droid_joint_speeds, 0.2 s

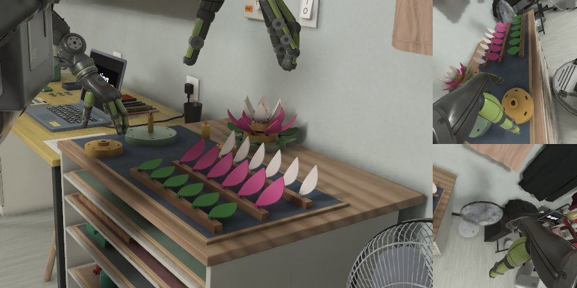R joints 79 79 -43 114 -98 93 -149, 420 -379 387, 0 0 -100, 100 0 0, 96, tips 15 -12 123, 21 106 124, 4 106 125, -13 107 122, -28 104 102. L joints 66 127 -116 132 114 -16 -61, 165 395 78, 0 -1 -100, -87 50 -1, 96, tips 15 12 123, 23 -106 124, 6 -106 125, -10 -40 66, -21 -39 60. Torso joints 455. Base. Camera 334 -1085 493, 9 95 -29, 100 -8 4

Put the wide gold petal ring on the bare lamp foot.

[0.00, 0.00, 0.00, 0.00, 0.00, 0.00, 0.00, 0.00, 0.000, 0.000, 0.000, 0.000, 0.000, 0.000, 0.000, 0.000, 0.000, 0.000, 0.000, 0.000, 0.000, 0.000, 0.000, 0.06, -0.11, -0.17, -0.08, -0.03, 0.11, -0.04, 0.00, 0.000, 0.000, 0.000, 0.000, 0.000, 0.000, 0.000, 0.000, 0.000, 0.000, 0.000, 0.000, 0.000, 0.000, 0.000, 0.000, 0.000, 0.000, 0.00]
